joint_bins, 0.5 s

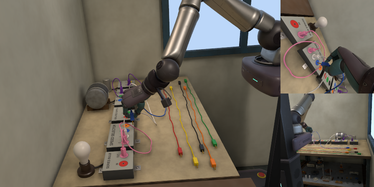R joints 4 56 39 93 73 -53 -104, 638 133 124, 12 -46 -88, 98 19 3, 2, tips 16 35 124, 16 59 125, 7 45 62, -10 43 56, -22 42 51. Torso joints 716. Base. Camera 600 985 580, 0 -92 -40, -100 3 -8

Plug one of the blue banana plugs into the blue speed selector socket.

104 151 107 105 114 103 112 0 128 131 127 129 126 126 128 128 128 128 128 128 128 128 128 128 128 128 128
